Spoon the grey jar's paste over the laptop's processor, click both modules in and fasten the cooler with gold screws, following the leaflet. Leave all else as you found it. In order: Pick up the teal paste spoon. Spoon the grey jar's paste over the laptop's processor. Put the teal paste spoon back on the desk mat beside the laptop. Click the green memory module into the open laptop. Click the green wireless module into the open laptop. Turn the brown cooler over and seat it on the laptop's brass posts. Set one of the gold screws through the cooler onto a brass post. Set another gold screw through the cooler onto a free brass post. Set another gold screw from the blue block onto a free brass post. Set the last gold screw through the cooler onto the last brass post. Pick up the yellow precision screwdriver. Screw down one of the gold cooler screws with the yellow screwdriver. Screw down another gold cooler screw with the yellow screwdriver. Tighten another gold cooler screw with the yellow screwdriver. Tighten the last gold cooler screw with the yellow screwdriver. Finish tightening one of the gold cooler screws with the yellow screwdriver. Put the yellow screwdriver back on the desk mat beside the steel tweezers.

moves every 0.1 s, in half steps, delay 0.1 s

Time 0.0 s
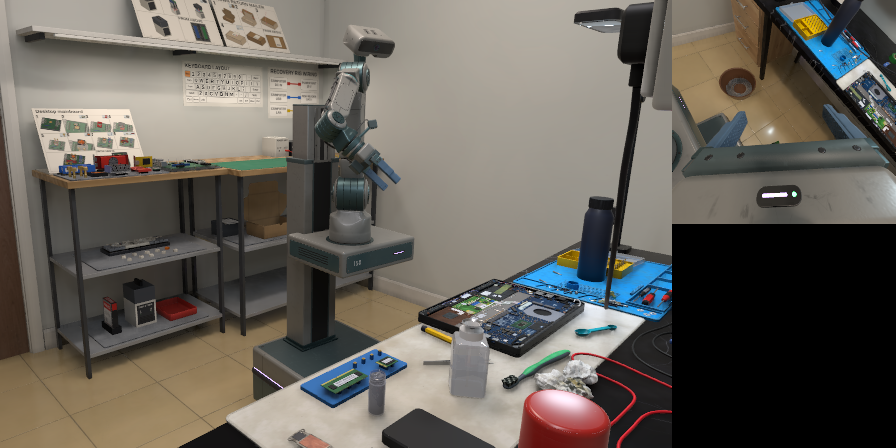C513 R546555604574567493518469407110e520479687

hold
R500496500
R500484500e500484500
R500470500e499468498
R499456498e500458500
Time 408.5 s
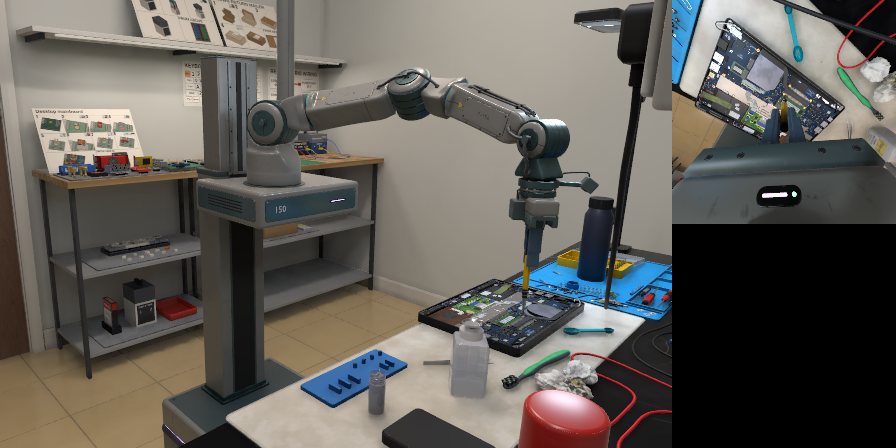C513 R598573481500600500501500400010e550494552

R497498502500390500500
R496498501500390500500e495488496
R495500503498390501500
R497500502498390501500
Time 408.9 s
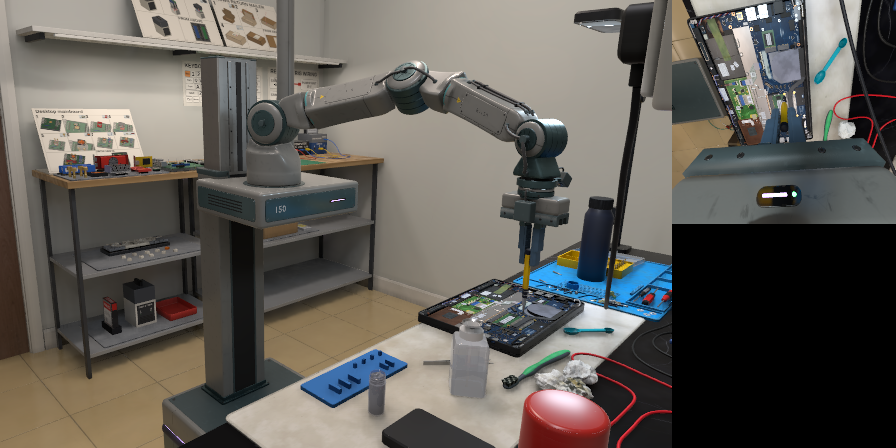C513 R597573481500600500573500432010e549490552

R496498501498390501500
R494500499498392501500
R497500499498392501500
R497498499498390501500
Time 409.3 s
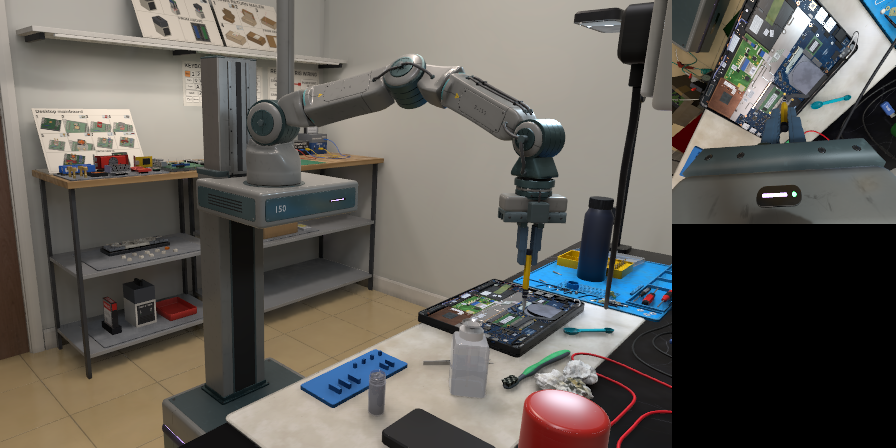C513 R596573482500600500600500505010e547487550

R496500498498390501500e490490490
R495498496498390501500
R498500497498390501500
R499498496498390501500
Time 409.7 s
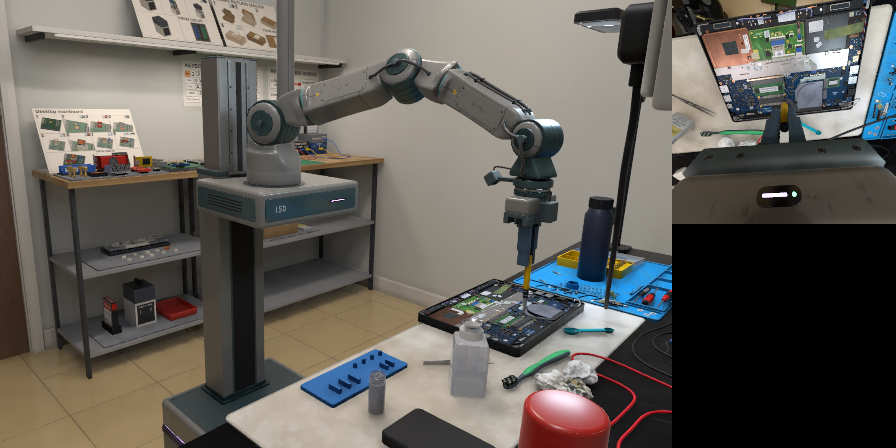C513 R595573481500600500566500575010e545484547

R498500494498390501500
R501498497498390501500e493498486
R501500497498390501500
R503500498498390501500
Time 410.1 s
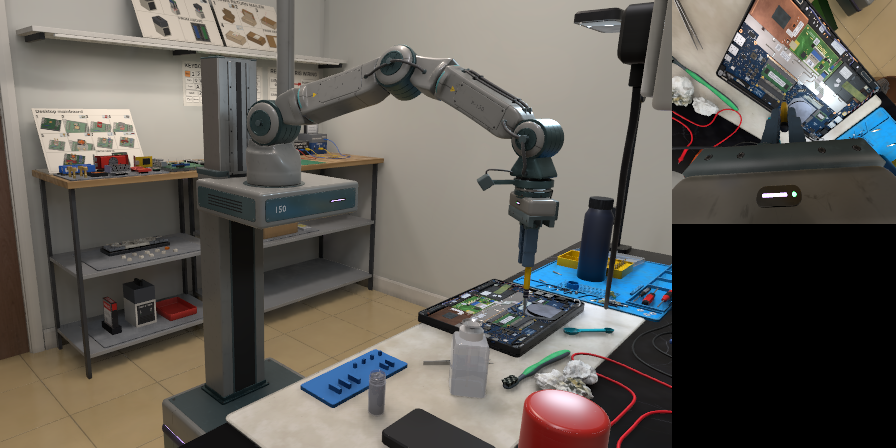C513 R595573480500600500491500600010e542483544

R503498493498390501500
R503498498498390501500
R503500498498390501500
R503500498500390500500
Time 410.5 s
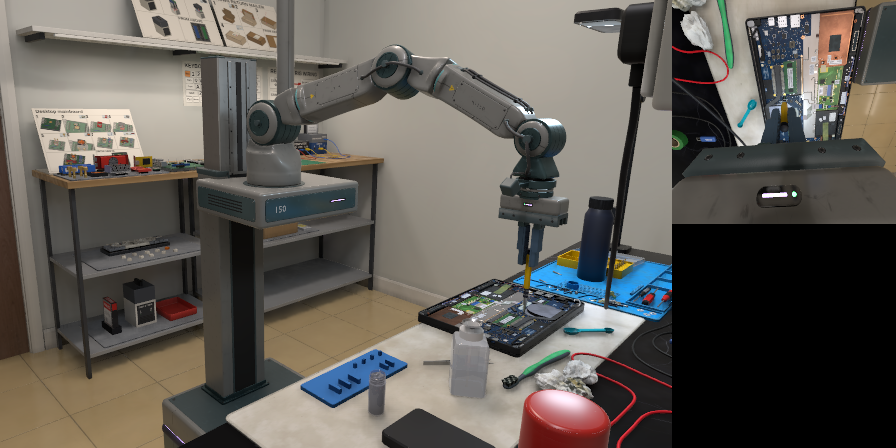C513 R596573480499600500422500562010e539483540

R503500498500390500500
R501500502497398499500e493496490
R502498503497436499500
R501498502500476500500
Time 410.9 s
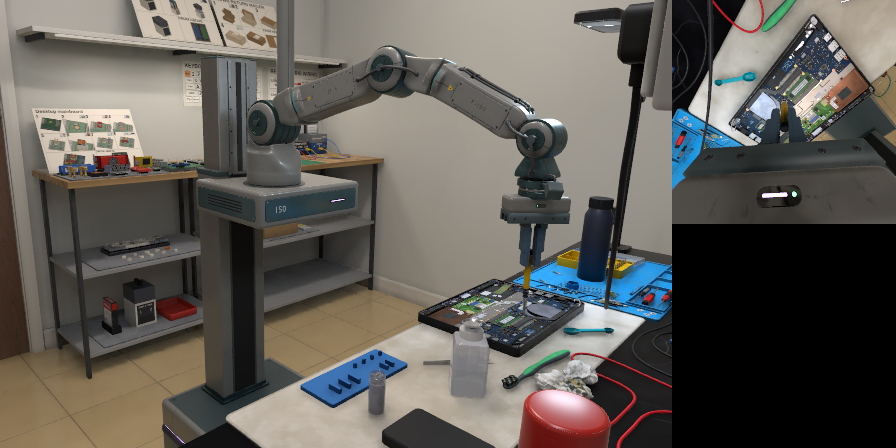C513 R597573479500600500401500489010e537483536

hold
hold
R498506501500500500500
R498510501
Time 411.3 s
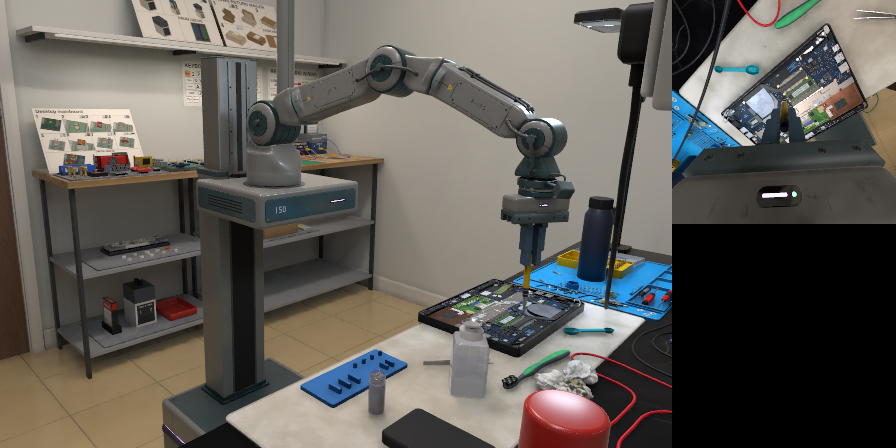C513 R597573480500600500402500478010e537483536

R500510500
R500506500
hold
hold
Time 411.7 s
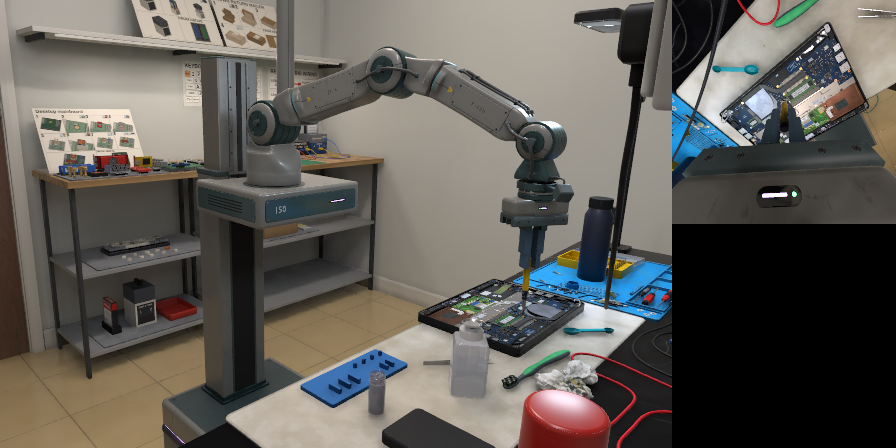C513 R597574480500600500402500478010e537484536

hold
R500504500500544500500
R497504499502590499500
R496506501502610499500
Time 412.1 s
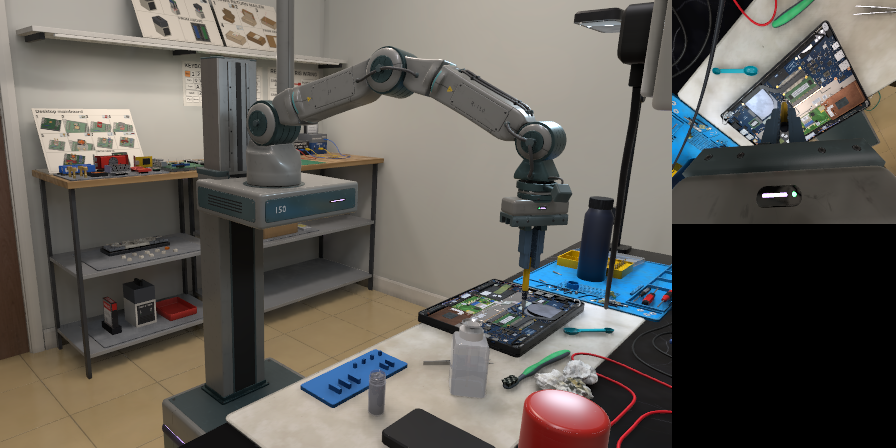C513 R596574480500600500401500489010e537484537

R496506501502610499500
R496506501502610499500e518502522
R498506504500610500500
R499506503501612502500
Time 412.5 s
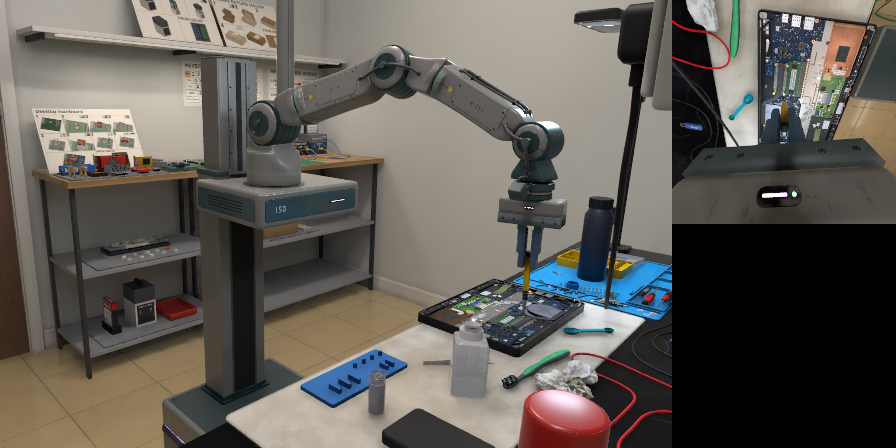C513 R596574480501600500423500563010e539483540

R499506503501612502500
R498506504502612499500
R498506504502610499500
R498506504502610499500
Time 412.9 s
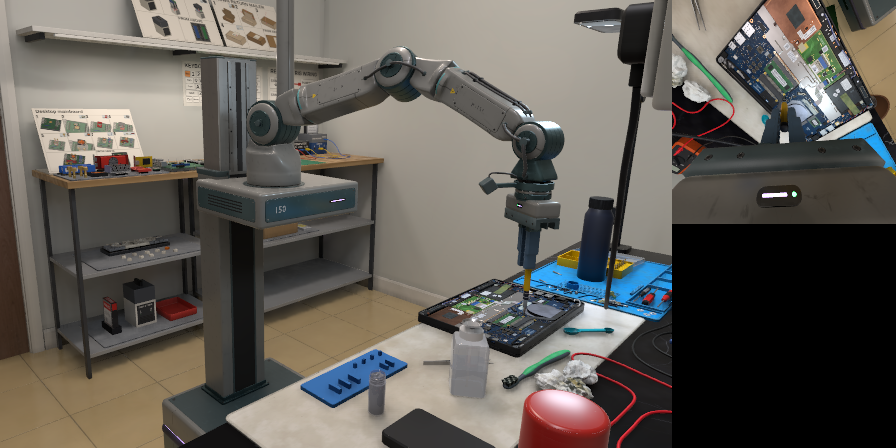C513 R595574481500600500492500600010e542484544

R499506503503612501500
R501506502503612501500e518518522
R502506503501610502500
R502506503501610502500
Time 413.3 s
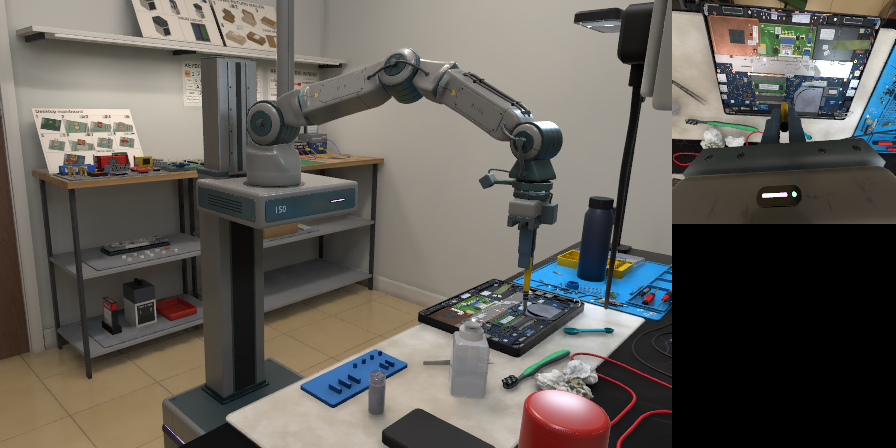C513 R596574481501600500567499575010e545485547

R504506502501612502500
R501506502502612499500
R501506502502610499500
R503506501502610499500
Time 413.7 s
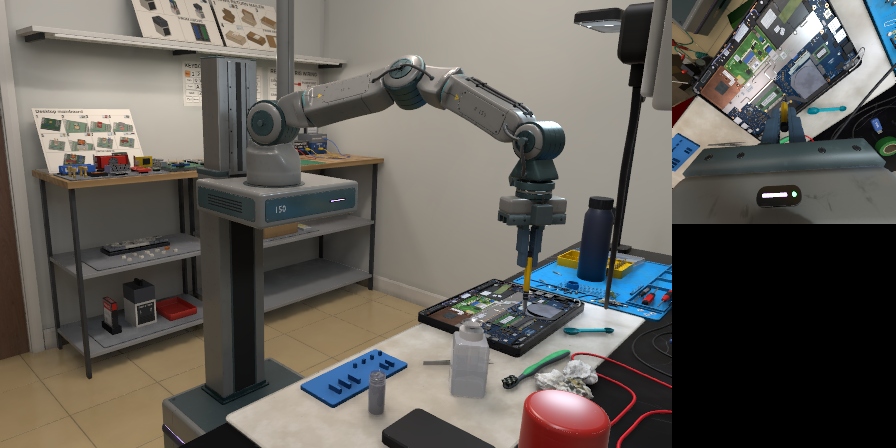C513 R596574482500600500600500503010e547488550

R504506499503610501500
R503506498503610501500e510526508
R502506496503610501500
R501506497502610499500
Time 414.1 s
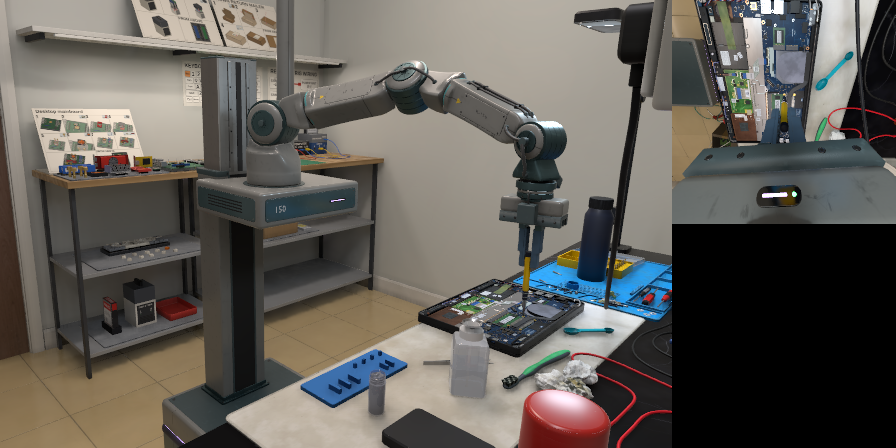C513 R597574482500600500572500430010e549491552

R501506497502610499500
R498506497502612499500
R499506496503604501500
R501504497501566502500
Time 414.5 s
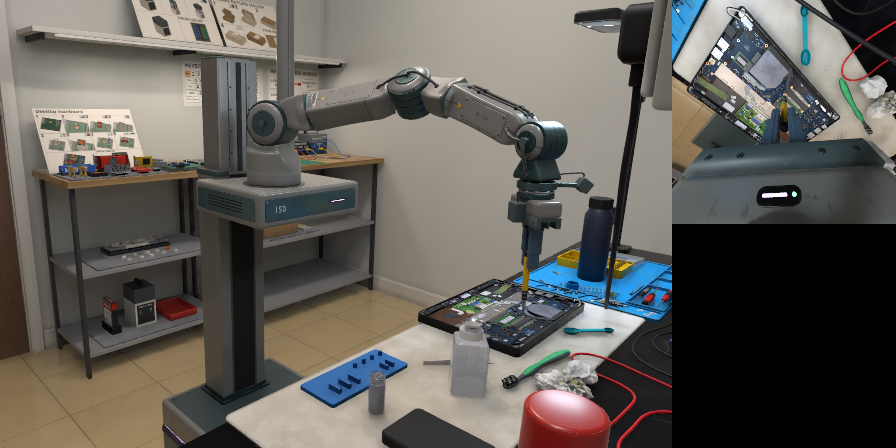C513 R597574481501600500499500400010e550494553

R500500500
R500496500e503504508
R498494501500492500500
R500494500500456500500
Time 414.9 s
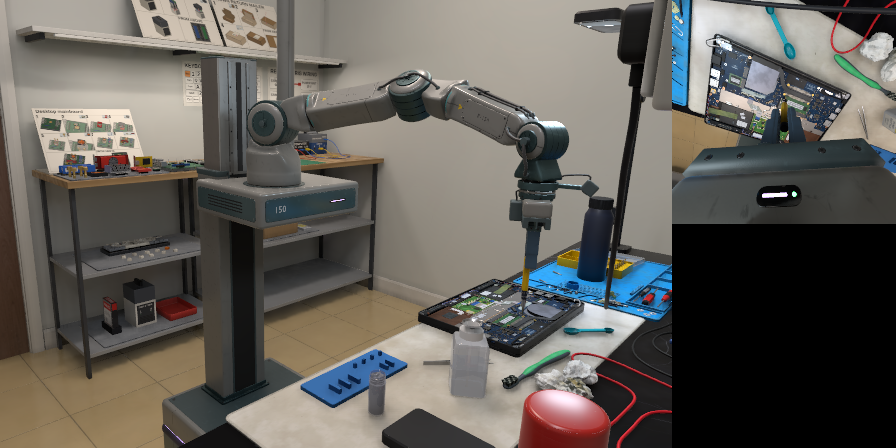C513 R597574481500600500470500404010e551495553

R499496503498416501500
R499498503498394501500
R500500507498390501500
R498500504500390500500e496488498
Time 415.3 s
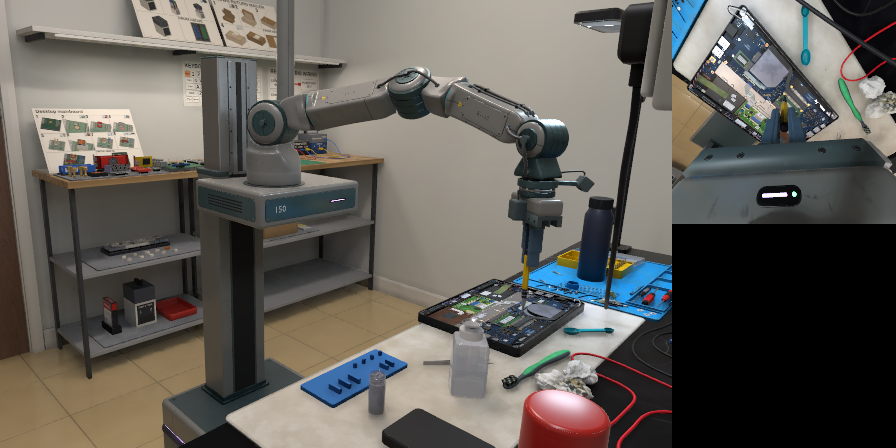C513 R597573481500600500521500402010e550493553

R497498502500390500500
R494500502498390501500
R496500501498390501500
R496498501498390501500
